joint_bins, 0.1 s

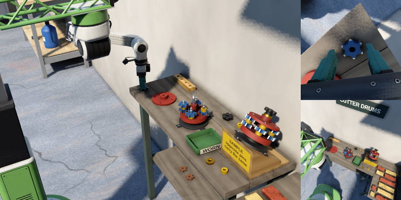R joints -92 82 112 97 -79 -70 20, 648 296 40, -1 0 -100, 48 88 0, 60. Torso joints 512. Base. Camera -23 -1310 990, 34 78 -52, 90 -44 -7

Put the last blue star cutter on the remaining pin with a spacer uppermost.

129 126 129 125 129 129 129 163 128 128 128 128
